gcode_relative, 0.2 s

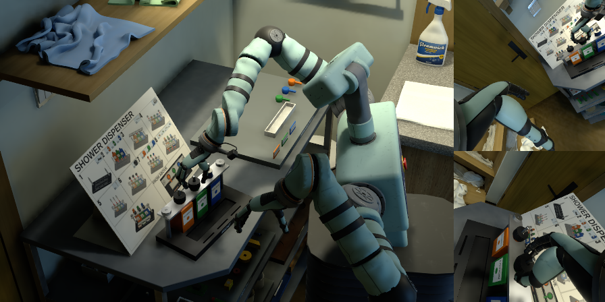R 527 42 132, -1 -1 -100, 92 40 -1, 37, tips 12 15 104, 20 64 105, 5 64 105. L 302 383 315, 0 0 -100, -100 0 0, 81, tips 13 10 103, 18 -89 104, 3 -90 105. Base. Camera 204 1410 1329, 13 -78 -61, -99 -15 -2

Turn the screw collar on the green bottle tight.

T1 G91 G1 X-1.2 Y0.3 Z-0.6 A0.2 B0.0 C22.6 S37.1
T2 G91 G1 X0.0 Y0.5 Z-0.1
